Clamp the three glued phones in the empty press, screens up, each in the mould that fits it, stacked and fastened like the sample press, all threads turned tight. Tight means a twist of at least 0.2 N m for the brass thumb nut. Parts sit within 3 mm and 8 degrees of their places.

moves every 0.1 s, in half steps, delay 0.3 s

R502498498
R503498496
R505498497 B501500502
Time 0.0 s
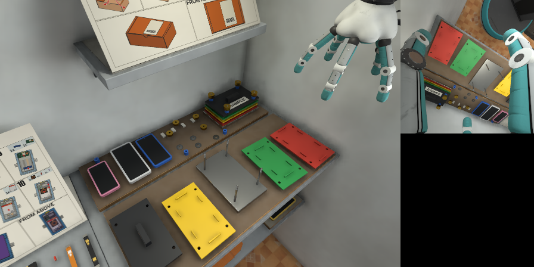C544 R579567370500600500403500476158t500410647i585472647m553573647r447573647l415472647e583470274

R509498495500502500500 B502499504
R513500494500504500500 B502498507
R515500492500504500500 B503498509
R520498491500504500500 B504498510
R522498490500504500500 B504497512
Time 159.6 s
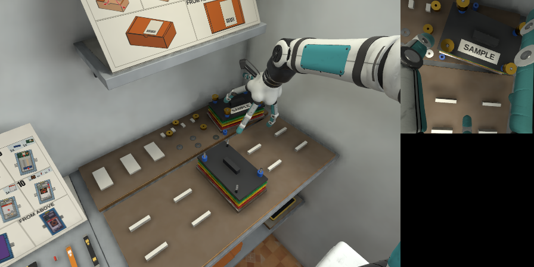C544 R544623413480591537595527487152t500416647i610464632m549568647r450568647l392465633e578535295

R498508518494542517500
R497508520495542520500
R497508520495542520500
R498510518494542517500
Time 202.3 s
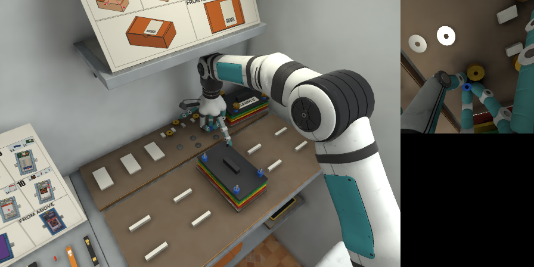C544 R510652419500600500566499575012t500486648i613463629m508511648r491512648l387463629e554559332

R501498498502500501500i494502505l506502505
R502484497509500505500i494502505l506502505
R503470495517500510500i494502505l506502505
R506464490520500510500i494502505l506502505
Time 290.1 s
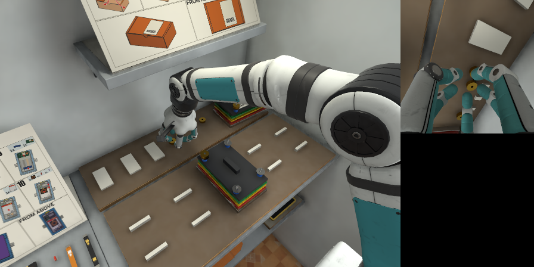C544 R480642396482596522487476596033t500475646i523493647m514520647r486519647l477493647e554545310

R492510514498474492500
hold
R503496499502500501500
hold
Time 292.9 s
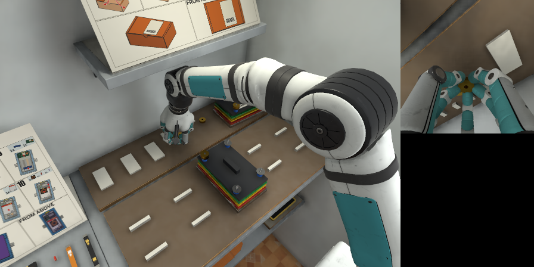C544 R480645399484598514440479577018t500481646i516494647m509513646r490514647l482494647e550550316

R592450446508440502500
R580458446510444499500
R565468448509450496500
R546480460508462495500
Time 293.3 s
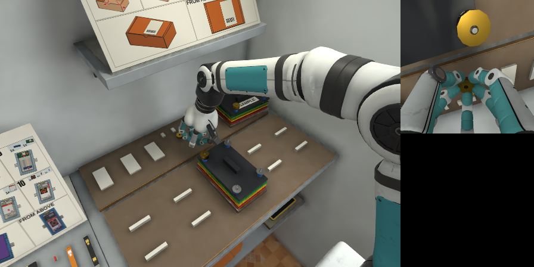C544 R498636388476597510415474547018t500481646i516495647m509513646r490514647l482494647e563540305

R536484473504470493500
R539482470504468490500
R552476462504460486500
R571480445503452480500i483507490m492485490
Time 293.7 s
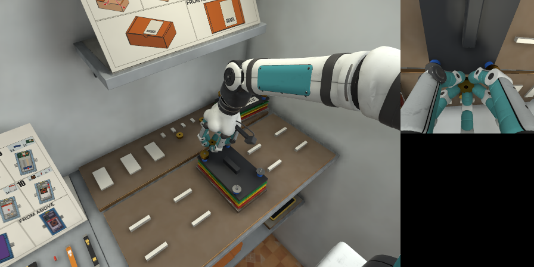C544 R511630378475597508404475512019t500481646i516495646m509513646r490514647l482494647e574535290

R584488437500450477500
R585494435499454476500
R577496437499460476500
R558496451497470482500
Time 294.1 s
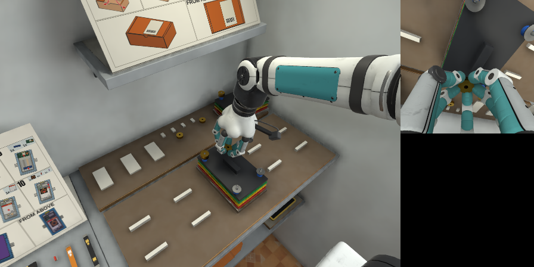C544 R523627369484599504403485483019t500481646i516495647m509513646r490514647l482494647e579533283

R538498469497482486500
R520498487498492492500
hold
hold
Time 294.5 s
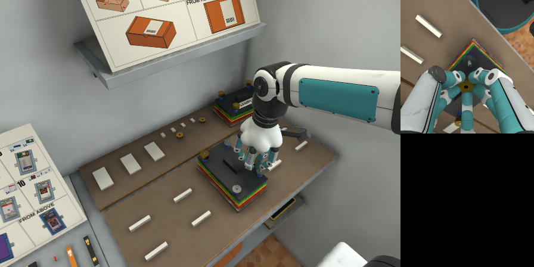C544 R538626357498600501409498458019t500481646i516495647m509513646r490514647l482494647e585533272

hold
hold
R502500501
hold
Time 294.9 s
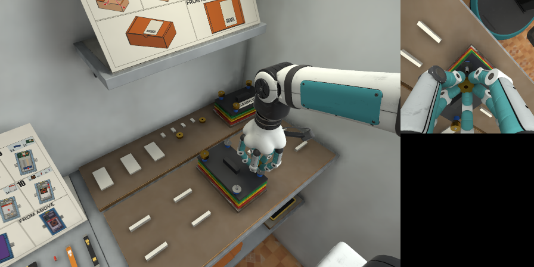C544 R539626356501600500410501456019t500481646i516495647m509513646r490514647l482494647e586533270

R502500501
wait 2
R517502496
R529504492t499512494i483507489r509482489l520506488
R523506493
R511506497
R502506501
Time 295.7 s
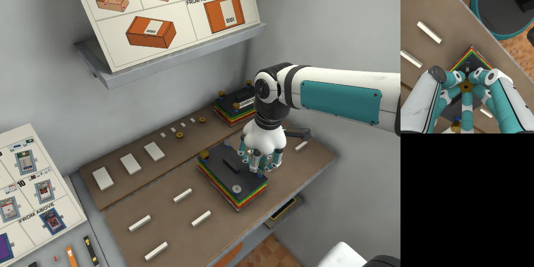C544 R541627356501600500410501456019t500481646i516495647m509513646r490514647l482494647e586533270

R497506501
hold
R500504500
R502506501
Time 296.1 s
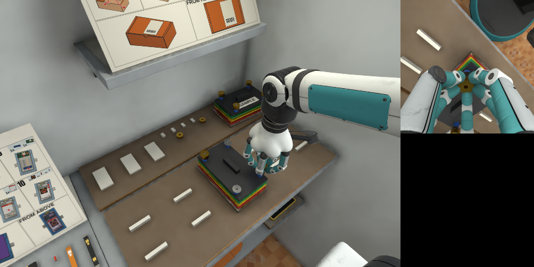C544 R543628355500600500410500456019t500481646i516495646m509513646r490514647l482494647e586533269

R503506499
R503504499
R502504501
hold
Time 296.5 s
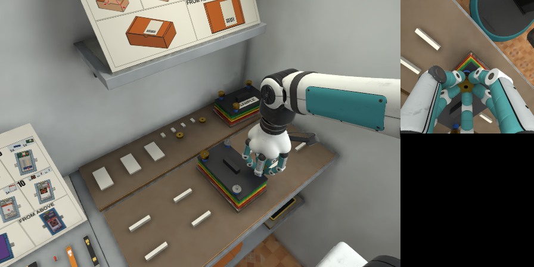C544 R543629355501600500410501456019t500481646i516495646m509513646r490514647l482494647e586533269

hold
Rt499513494i483507490m493485491l520507488
hold
R503500499t499515492i480507487m491483488r510480487l523508485
